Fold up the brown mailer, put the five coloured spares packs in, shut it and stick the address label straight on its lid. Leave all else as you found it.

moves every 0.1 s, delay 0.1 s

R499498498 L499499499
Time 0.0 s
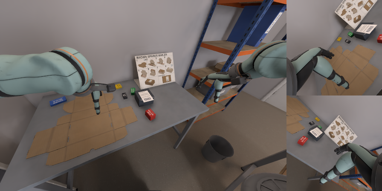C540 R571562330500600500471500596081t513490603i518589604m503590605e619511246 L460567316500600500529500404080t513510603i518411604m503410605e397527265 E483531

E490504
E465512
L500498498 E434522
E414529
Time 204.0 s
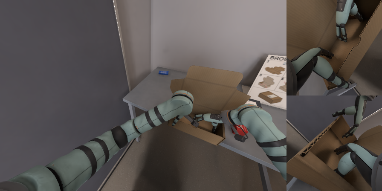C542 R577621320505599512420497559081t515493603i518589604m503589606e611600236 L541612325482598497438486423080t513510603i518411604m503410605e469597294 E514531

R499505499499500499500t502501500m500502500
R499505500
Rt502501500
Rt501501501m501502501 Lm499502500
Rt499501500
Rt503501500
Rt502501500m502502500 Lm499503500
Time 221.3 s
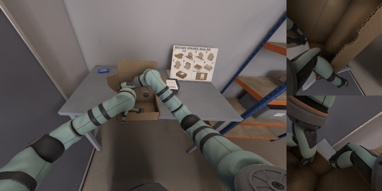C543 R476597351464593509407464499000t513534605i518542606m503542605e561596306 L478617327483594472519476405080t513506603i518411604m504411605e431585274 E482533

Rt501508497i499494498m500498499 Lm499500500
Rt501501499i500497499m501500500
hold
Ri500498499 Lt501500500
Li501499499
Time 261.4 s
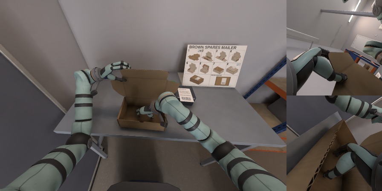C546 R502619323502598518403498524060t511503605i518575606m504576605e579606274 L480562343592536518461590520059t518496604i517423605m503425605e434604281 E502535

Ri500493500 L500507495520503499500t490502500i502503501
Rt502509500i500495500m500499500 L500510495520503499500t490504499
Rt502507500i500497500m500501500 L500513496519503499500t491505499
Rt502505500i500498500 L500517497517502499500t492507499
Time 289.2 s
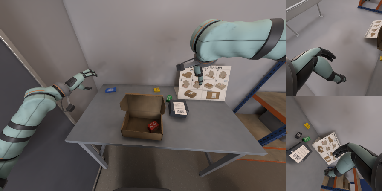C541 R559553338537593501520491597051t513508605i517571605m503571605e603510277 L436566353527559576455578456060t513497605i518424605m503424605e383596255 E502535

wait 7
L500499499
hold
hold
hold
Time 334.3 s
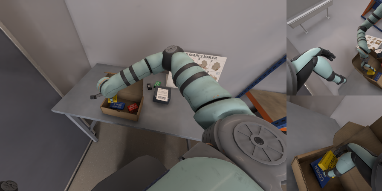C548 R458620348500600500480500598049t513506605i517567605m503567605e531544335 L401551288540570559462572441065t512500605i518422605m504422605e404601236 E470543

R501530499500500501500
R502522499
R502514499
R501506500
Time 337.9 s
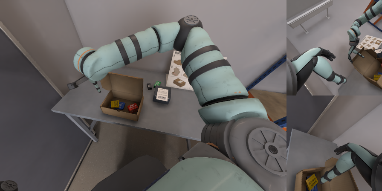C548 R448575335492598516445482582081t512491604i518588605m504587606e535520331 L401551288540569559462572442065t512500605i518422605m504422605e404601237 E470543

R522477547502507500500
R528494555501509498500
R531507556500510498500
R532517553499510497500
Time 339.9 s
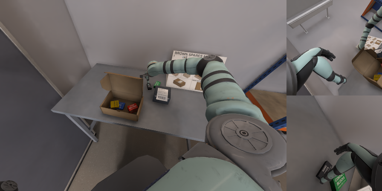C548 R516626400503600501484500599081t512491604i518587605m504588606e571550334 L401551288540570559462572441065t512500605i518422605m504422605e404601236 E470543

R505502499
hold
hold
hold
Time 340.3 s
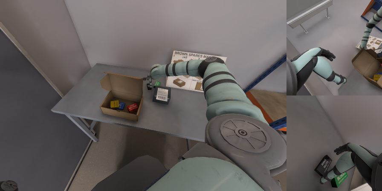C548 R520630401503600501484500599081t512491604i518587605m504588606e573551333 L401551288540570559462572441065t512500605i518422605m504422605e404601236 E470543

hold
hold
R499498499
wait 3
R500506498
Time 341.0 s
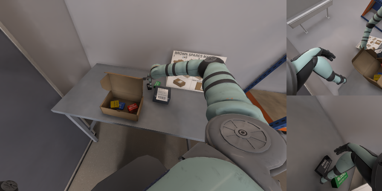C548 R520630401503600501484500599081t512491604i518587605m504588606e572551333 L401551288540570559462572441065t512500605i518422605m504422605e404601236 E470543

R500514498
R500510498
R500502499
hold
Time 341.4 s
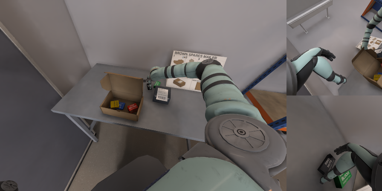C548 R520634400503600501484500599081t512491604i518587605m504588606e571554333 L401551288540570559462572441065t512500605i518422605m504422605e404601236 E470543

hold
R501507498t500505501i500497501m500498500
R500514499t500507501i500495501m500496500
R500510499t500507501
Rt500505500i500497500m500496500
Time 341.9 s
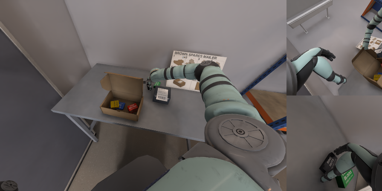C548 R520638400503600501484500599078t512495605i518585606m504586606e570556334 L401551288540570559462572441065t512500605i518422605m504422605e404601237 E470543

Rt500504500i500497500m500496500
Rm500496500
Rt500503500i500497500m500496500
Rt500504500m500495500
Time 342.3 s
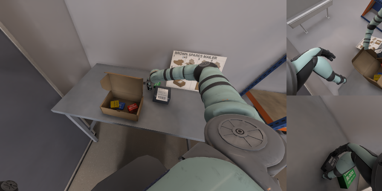C548 R520639400503600501484500599067t513501605i517580606m504581606e570557334 L401551288540570559462572441065t512500605i518422605m504422605e404601236 E470543

Ri500498500
Rt500503500i500498500m500495500
Rt500504500m500495500
Rt500499500i500498500m500500499
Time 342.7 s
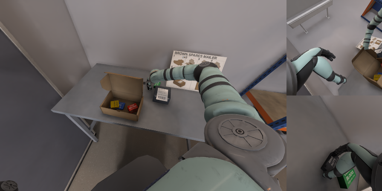C548 R520639400503600501484500599061t513504605i517577606m504576606e570557334 L401551288540570559462572441065t512500605i518422605m504422605e404601236 E470543

Rm500501500
R500495499i500498500
R500492499t500499500i500498499
R500488499
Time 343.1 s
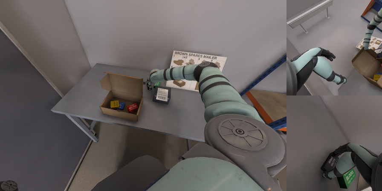C548 R520638400503600501484500599061t513503605i517576606m504577605e570556334 L401551288540570559462572441065t512500605i518422605m504422605e404601236 E470543

R500485498t500503500i500501500m500499500
R500482498t501512500i500497501m500496500
R500481499t501519499i500491500m500494499
R500487499t501518499i500488500m500493499
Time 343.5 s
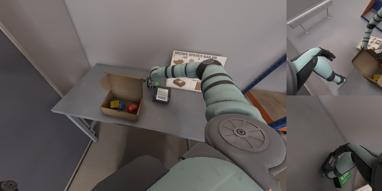C548 R520633400503600501484499599059t513504605i517576606m504576606e572553333 L401551288540570559462572441065t512500605i518422605m504422605e404601236 E470543

R500494499t500519499i500486500m500491499
Rt500519498m500491499
hold
R500495498i500487499
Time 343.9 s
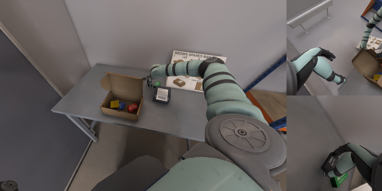C548 R520630400503600501484500599056t512506605i518574606m504575605e573551333 L401551288540570559462572441065t512500605i518422605m504422605e404601236 E470543

R498478495501499502500
R496459492502498504500
R495447489503498505500e515472493
R494442487503499505500
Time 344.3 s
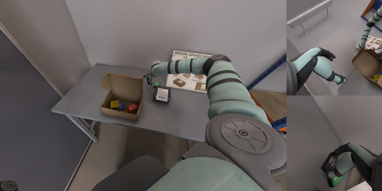C548 R519621399500600502483498598056t512505605i518574605m504574605e577547332 L401551288540570559462572441065t512500605i518422605m504422605e404601236 E470543

R492439485501499504500
R491436483500499502500t502520498m500493499
R489435480499500500500
R488436476496502498500
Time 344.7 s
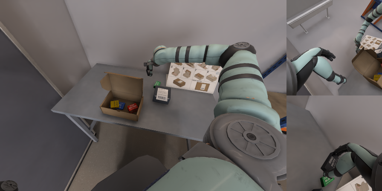C548 R515595393494600506481493598056t512505605i518574605m504574605e583534327 L401551288540570559462572441065t512500605i518422605m504422605e403601237 E470543

R485440469493504495500
R483446461491504492500
R482458451492503491500e482472498
R483470442494502491500
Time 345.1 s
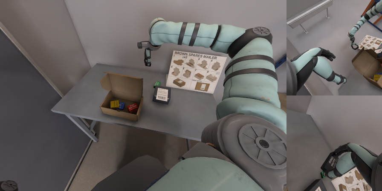C548 R509570380500600498486502599056t513505605i518574605m504574605e581524325 L401551288540570559462572441065t512500605i518422605m504422605e403601237 E470543

R485483436497501492500
R487493433499499493500
R488502432501498494500
R488509434501498495500
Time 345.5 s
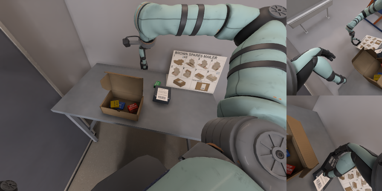C548 R503562353511599494487508599056t513505605i518574605m504574605e576513323 L401551288540570559462572441065t512500605i518422605m504422605e404601237 E470543

R485520438500498496500
R481530447499499497500
R479543471496501499500
R480554496493502501500
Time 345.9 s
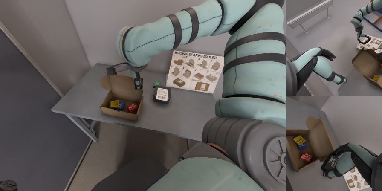C548 R497571327517598496485506599056t513505605i518574605m504574605e563507324 L401551288540570559462572441065t512500605i518422605m504422605e403601237 E470543

R485559513495499504500
R490559522499496506500
R496554524503494507500
R500548522505493508500
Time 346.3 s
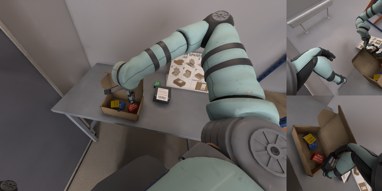C548 R489596330514599491484512598056t513505605i518574605m504574605e554521332 L401551288540570559462572441065t512500605i518422605m504422605e404601236 E470543

R502542518506492508500
R502537516506492507500
R502535510504495505500
R502534503502498502500
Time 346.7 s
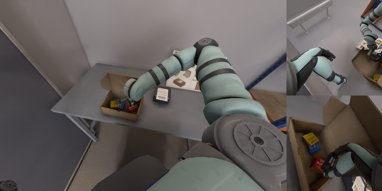C548 R489615339504600499472502596056t513505605i518574605m504574605e558538336 L401551288540570559462572441065t512500605i518422605m504422605e403601237 E470543

R501526500
R500516499
R501507500
R501501499
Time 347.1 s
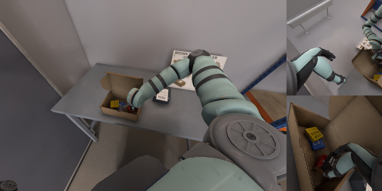C548 R489627340503600500471501596056t513505605i518574605m504574605e558547336 L401551288540570559462572441065t512500605i518422605m504422605e404601236 E470543

hold
hold
hold
hold
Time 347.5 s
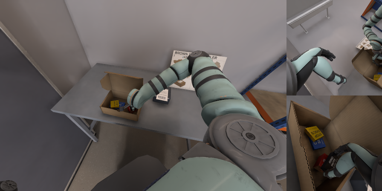C548 R489627340503600501470500596056t513505605i518574605m504574605e558547337 L401551288540570559462572441065t512500605i518422605m504422605e404601237 E470543

hold
R501499500
hold
hold
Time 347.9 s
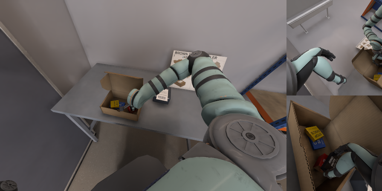C548 R489628340503600501470500596056t513505605i518574605m504574605e558547337 L401551288540570559462572441065t512500605i518422605m504422605e404601237 E470543

hold
Rt500510500i499494500m500497500
Rt500501500i500500501m500499500
Rt500499500i500501500m500501500
Rt500499500i500501500m500502500
Rt500498500i500502500m500502500
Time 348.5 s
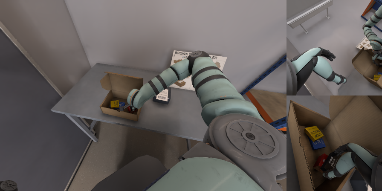C548 R489628340503600501470500596060t513503604i518575606m504575605e558547337 L401551288540570559462572441065t512500605i518422605m504422605e404601237 E470543

Rt500498500i500503500m500503500
Rt500494500i500506500m500505500
Rt500495500i500504500
Rt500497500
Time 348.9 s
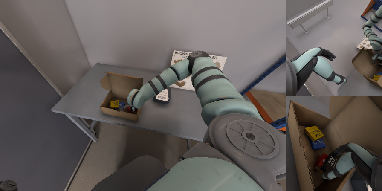C548 R489628340503600500470500596068t513499605i518580606m504579605e558547337 L401551288540570559462572441065t512500605i518422605m504422605e404601237 E470543

hold
R500492499
R501481499
R501473499
R501471499
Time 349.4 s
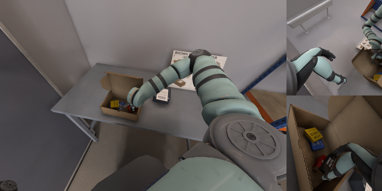C548 R489624340503600500470500596071t513497604i518581606m504581605e559545336 L401551288540570559462572441065t512500605i518422605m504422605e404601236 E470543

R501478499
R500489499
hold
hold
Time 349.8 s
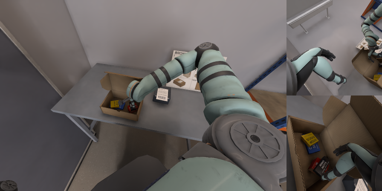C548 R489615340503600501470500596071t513497604i518581606m504581605e560540336 L401551288540570559462572441065t512500605i518422605m504422605e403601237 E470543

hold
R490478493504493494500t500505500i500496500m500496500
R478456486507485487500e470467498
R474445484509479484500
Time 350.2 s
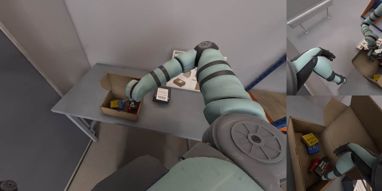C548 R487612339506600503466499594070t513498605i518580606m504580605e558537335 L401551288540570559462572441065t512500605i518422605m504422605e403601236 E470543

R475441484510474484500t500503500
R479440487510471485500t500508500i500495500m500496500
R484441493510470486500t500499500i500499500m500499500
R491442507507469487500t500498500
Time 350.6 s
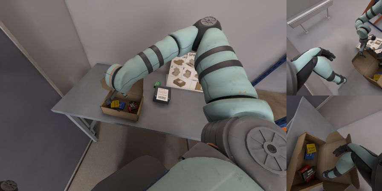C548 R477587334524594524433498575060t513504605i518576606m504577605e549521332 L401551288540569559463572441065t512500605i518422605m504422605e404601237 E470543

R499445522502469488500
R509457539496475489500
R518471552492482489500
R523487559491489493500
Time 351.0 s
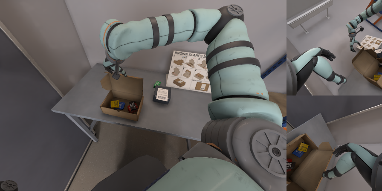C548 R476564344527588538409511539061t513502605i518576606m504576605e558516330 L401551288540569560462572442065t512500605i518422605m504422605e404601237 E470543

R526501560492494498500
R528513557494498503500
R530522554495501506500
R531529551496503508500
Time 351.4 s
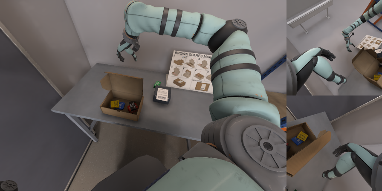C548 R486564369527592529406519527061t513502605i518576606m504576605e567524331 L401551288540570559462572441065t512500605i518422605m504422605e404601236 E470543

R530534548497505510500
R531538544498505510500
R534542538498505510500
R536545530499504508500
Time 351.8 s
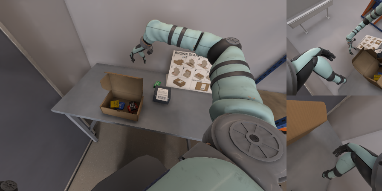C548 R499579391515597521406508532061t513502605i518576606m504576605e573536332 L401551288540570559462572441065t512500605i518422605m504422605e403601236 E470543

R538546523499504506500
R537545516499504504500e510521497
R535543511499503502500
R533540506500503501500
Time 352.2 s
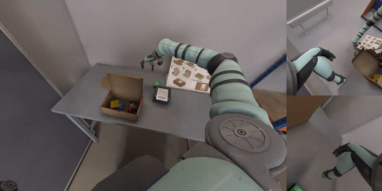C548 R515600403506598517407499538061t513502605i518576606m504576605e579547331 L401551288540570559462572441065t512500605i518422605m504422605e403601236 E470543

R531538503500503500500
R529533501499502500500
R526531500499502500500
R524529499500502499500
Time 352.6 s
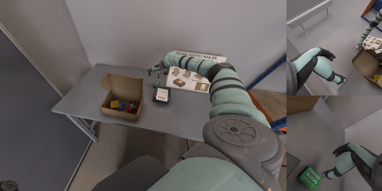C548 R529617405506599516409499541061t513502605i518576606m504576605e583556329 L401551288540570559462572441065t512500605i518422605m504422605e404601236 E470543

R521525497
R513513497500501499500
R504503498
R500498499
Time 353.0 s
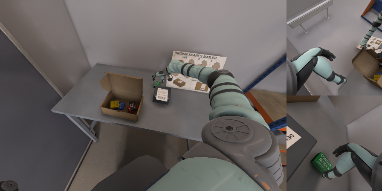C548 R538628405507599515410500543061t513502605i518576606m504576605e585561327 L401551288540570559462572441065t512500605i518422605m504422605e403601236 E470543

hold
R499499499
R500508499500499500500
R501516499500498500500
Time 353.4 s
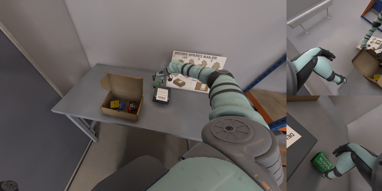C548 R538628405507599515410500543061t513502605i518576606m504576605e585561327 L401551288540570559462572441065t512500605i518422605m504422605e404601236 E470543

R500512498
R500503498
hold
hold
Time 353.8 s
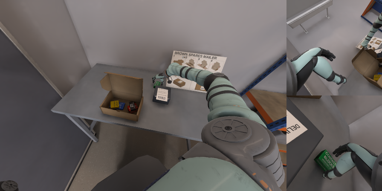C548 R538634405507599515409500542061t513502605i518576606m504576605e583565327 L401551288540570559462572441065t512500605i518422605m504422605e404601236 E470543

R500498499
R500500499t500502500i500499500m500497500
R500509499500498500500t500505500i500497500m500495500
R501516499i500496500m500495500
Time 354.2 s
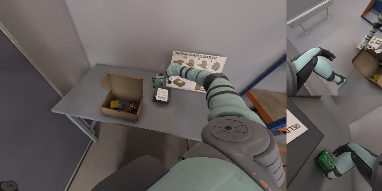C548 R538634405507599515409500541060t513503605i518576606m504575605e583565327 L401551288540570559462572441065t512500605i518422605m504422605e404601237 E470543

R501512499t500505500m500495500
Rt500504500i500496500m500495500
Rt500504500i500496500m500495500
Rt500504500i500496500m500495500
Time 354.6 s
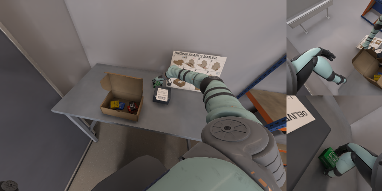C548 R538639405507599515408500540049t513508605i518571606m504569605e581569327 L401551288540570559462572441065t512500605i518422605m504422605e404601236 E470543

R500498498t500504500i500496500m500495500
Rt500504500i500496500m500495500
Rt500504500i500495500m500495500
Rt500504500i500495500m500495500
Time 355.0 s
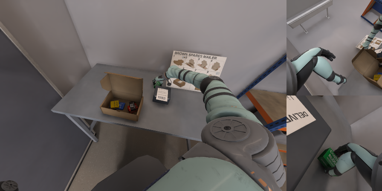C548 R538639405507599515408500540040t513513605i518566606m504563605e581569327 L401551288540570559462572441065t512500605i518422605m504422605e404601236 E470543

Rt500499500i500494500m499500500
Ri500494500
Rt500505499i500497499m500498499
Rt501514498i500494498m500495499
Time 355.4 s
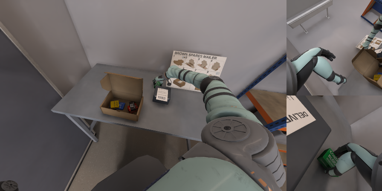C548 R538639405507599515408500540038t513511605i518561606m503563605e581569327 L401551288540570559462572441065t512500605i518422605m504422605e404601236 E470543

Rt501522496i500490497m500493498
R499497498i499489497m500493498
Rt501520496i499488497m500492498
hold
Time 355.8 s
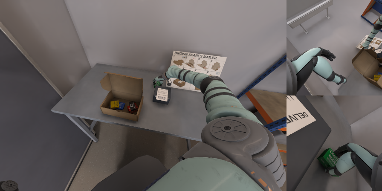C548 R538639405507599515408500540035t513514604i518561605m503561605e581569327 L401551288540570559462572441065t512500605i518422605m504422605e404601236 E470543

hold
R500494499m501493498
R500490499
R500485498e502490502
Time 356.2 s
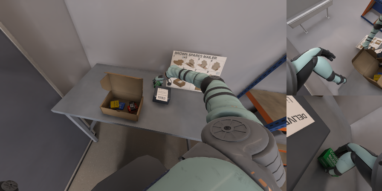C548 R538638405507599515408500540035t513514605i517561605m503561605e581569327 L401551288540570559462572441065t512500605i518422605m504422605e404601236 E470543

R500480498e504487502
R500477498500499500500e504487501
R500478499
R500485499
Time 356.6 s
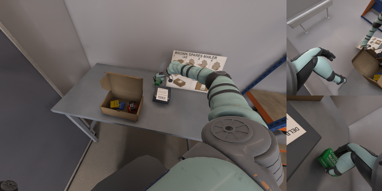C548 R538630405507599515408500540035t513514605i517561605m503561605e584563327 L401551288540570559462572441065t512500605i518422605m504422605e403601236 E470543

hold
hold
hold
R494479491502502501500
R489460483504505503500
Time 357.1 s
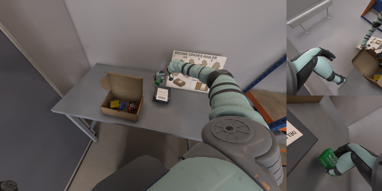C548 R538628405507599515408500540035t513514605i517561605m503561605e584561327 L401551288540570559462572441065t512500605i518422605m504422605e403601236 E470543

R485450478504506503500
R480446477503506503500
R475444477501507503500
R471444478500507503500
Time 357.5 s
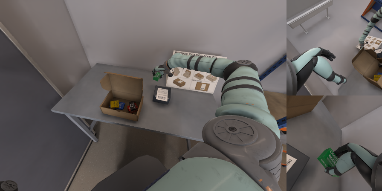C548 R532608398504598521412494547035t513514605i517561605m503561605e593546323 L401551288540570559462572441065t512500605i518422605m504422605e403601237 E470543

R468445480498508502500
R466447480495508502500
R462451477494508502500e484481507
R460456472495509501500e480482509
